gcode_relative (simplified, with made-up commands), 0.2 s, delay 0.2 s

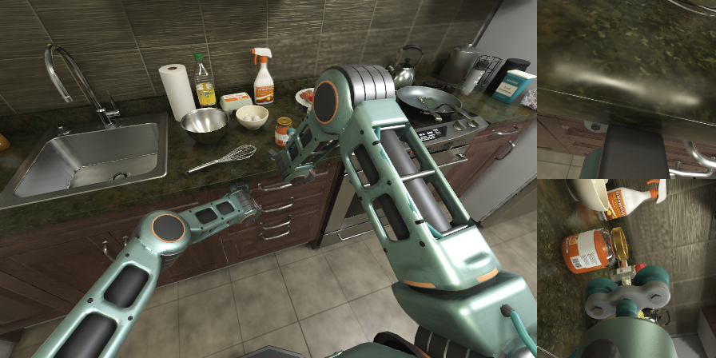R 721 -296 256, 97 -23 -4, 4 -1 100, 40. L 734 -91 56, 94 0 -35, 0 -100 0, 40. Camera 125 -24 703, 67 -21 -71, -30 -95 0

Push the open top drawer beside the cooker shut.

T1 G91 G1 X0.0 Y0.1 Z0.0
T2 G91 G1 X-11.8 Y-0.4 Z2.1
